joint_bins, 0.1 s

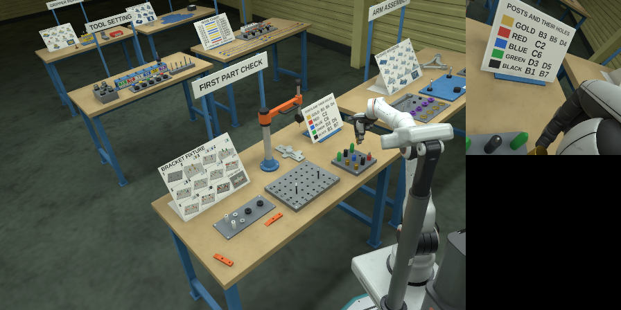R joints 16 15 90 -10 43 -12, 716 -157 147, 2 0 -100, 97 -26 2, 4, tips 21 49 176, 22 86 178, 9 63 94, -14 58 83, -31 58 75. Torso joints 406. Base. Camera -630 732 1211, 81 -13 -57, -25 -96 -14

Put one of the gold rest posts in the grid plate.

120 121 136 120 127 141 0 128 128 128 128 128 128 128 128 128 128 128 128 128 128 128 128 128 128 128
